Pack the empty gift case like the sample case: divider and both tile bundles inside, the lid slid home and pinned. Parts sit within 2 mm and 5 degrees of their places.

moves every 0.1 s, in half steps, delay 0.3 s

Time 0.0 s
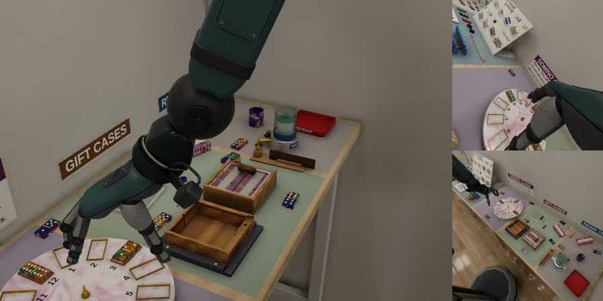C530 R464608368500600500400500504096t515488623i521606624m504606625e536479369

hold
B500500497
B502500490
B504500480
R499500502 B505500469
B506500459
R501500503 B508500451
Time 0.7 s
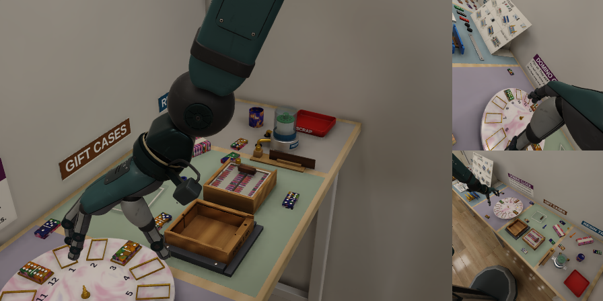C530 R464608371500600500400500505096t515488623i521606624m504606625e536479370

B510499443
B511499436
B511499431
B512499427
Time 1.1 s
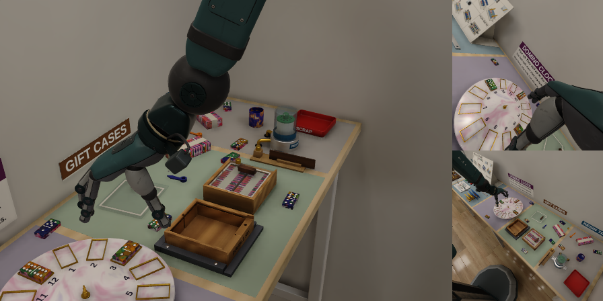C530 R463608394500600500402500521096t515488623i521606624m504606625e534479383

B513499423
R499500502 B513499421
B513499420
B513499421
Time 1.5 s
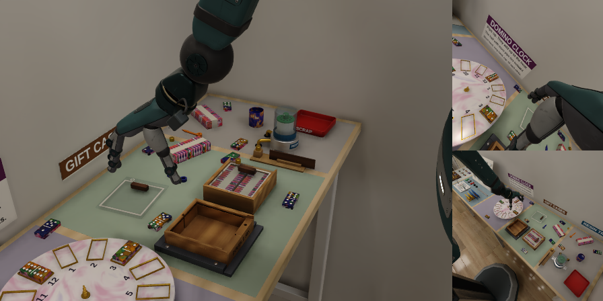C530 R466608423500600500408500539096t515488623i521606624m504606625e534479396

B513499423
B512499427
B512499431
B511499437
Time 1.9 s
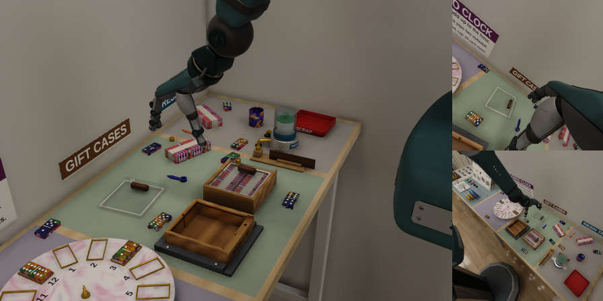C530 R480608461500600500422500562096t515488623i521606624m504606625e539479419

B509499444
B507499452
B506499461
R501500498 B505500470
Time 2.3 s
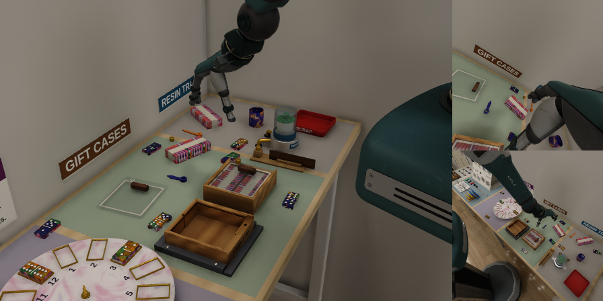C530 R496608486500600500436500576096t515488623i521606624m504606625e546479433

B504500480
B502500489
R498498499
hold
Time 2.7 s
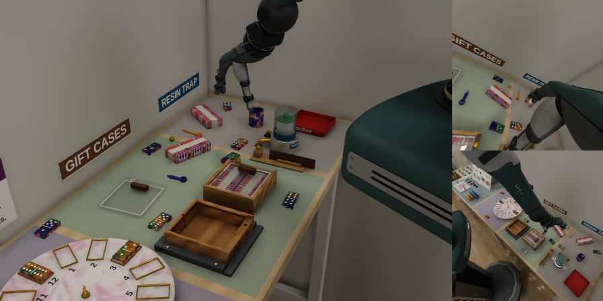C530 R506608496500600500443500582096t515488623i521606624m504606625e550479440

hold
hold
hold
Ri499500500m500492500
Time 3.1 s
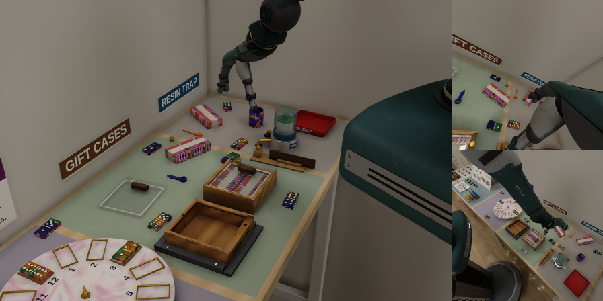C530 R507608497500600500444500583096t515488623i521606624m504606625e550479440

Ri497500500m500470494
Ri495500500m501447474
Ri495500500m502449453
Rm502471457
Rm501491476
